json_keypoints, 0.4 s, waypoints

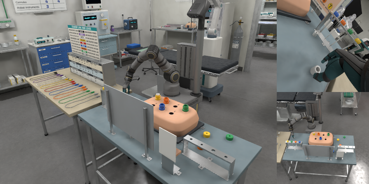R 318 -273 45, 0 0 -100, 96 26 0, 24, tips 13 14 104, 13 65 105, 5 36 62. Base. Camera 1272 984 757, -60 -69 -40, -74 67 -4
{"arm": {"points": [318.4, -273.6, 165.1, 297.0, -279.1, 45.1, 339.8, -267.4, 45.1], "thumb": [13.2, 13.6, 104.4], "index": [12.5, 65.0, 105.0], "middle": [5.5, 36.2, 61.8]}, "base": [0.0, 0.0, 0.000]}

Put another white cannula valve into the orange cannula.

{"arm": {"points": [318.5, -275.2, 148.7, 301.7, -279.4, 28.7, 335.2, -270.3, 28.7], "thumb": [12.5, 20.8, 104.5], "index": [12.5, 58.3, 105.0], "middle": [5.5, 36.2, 61.9]}, "base": [0.0, -0.2, 0.000]}
